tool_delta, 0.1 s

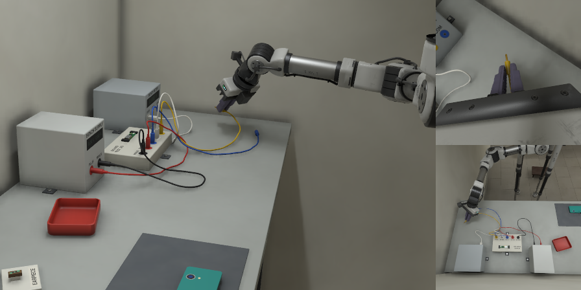R 43 463 1586, -39 76 51, 78 -2 63, 9. Camera 524, 2 34 94, 100 -6 0

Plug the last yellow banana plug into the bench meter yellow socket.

R514457501517500480491
